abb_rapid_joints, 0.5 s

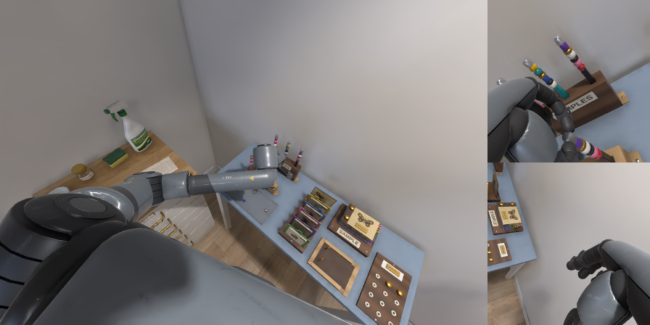R joints 62 138 -79 68 -43 86 112, 253 -681 1362, -26 -12 -96, 93 24 -28, 96, tips 17 -13 122, 29 106 123, 6 107 125, -18 107 121. L joints 28 35 -56 105 10 -68 59, 554 58 957, 1 1 -100, -99 16 -1, 2, tips 17 -32 108, 25 -57 109, 6 -44 75, -13 -40 66. Torso joints 813. Base. Head 22 53. Camera 119 27 1559, 56 22 -80, 37 -93 0
T_ROB_R: MoveAbsJ [61.7,138.2,-79.1,68.0,-42.9,86.1,112.1], vmax, fine, tool0;
T_ROB_R: g_MoveTo 96.0;
T_ROB_R: Set_thumb [16.9,-12.7,121.9];
T_ROB_R: Set_index [29.1,106.0,123.5];
T_ROB_R: Set_middle [5.6,107.0,124.6];
T_ROB_R: Set_ring [-18.0,106.8,121.1];
T_ROB_L: MoveAbsJ [27.8,35.0,-56.5,104.8,10.4,-67.7,58.7], vmax, fine, tool0;
T_ROB_L: g_MoveTo 2.4;
T_ROB_L: Set_thumb [17.3,-31.6,107.7];
T_ROB_L: Set_index [24.9,-57.4,109.2];
T_ROB_L: Set_middle [5.6,-43.6,74.5];
T_ROB_L: Set_ring [-13.1,-40.4,66.5];
Set_torso [812.8];
Set_base [0.0,0.0,0.0];
Set_head [21.8,52.9];

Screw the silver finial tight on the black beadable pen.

T_ROB_R: MoveAbsJ [61.7,138.3,-79.0,68.0,-42.9,86.1,112.1], vmax, fine, tool0;
T_ROB_R: Set_thumb [16.8,-12.7,121.9];
T_ROB_R: Set_index [29.1,105.9,123.5];
T_ROB_L: MoveAbsJ [28.1,37.5,-56.8,106.2,14.5,-63.6,52.8], vmax, fine, tool0;
T_ROB_L: g_MoveTo 0.0;
T_ROB_L: Set_thumb [20.2,-52.8,96.4];
T_ROB_L: Set_index [22.8,-38.6,96.0];
T_ROB_L: Set_middle [5.6,-43.7,68.8];
T_ROB_L: Set_ring [-13.2,-40.5,60.7];
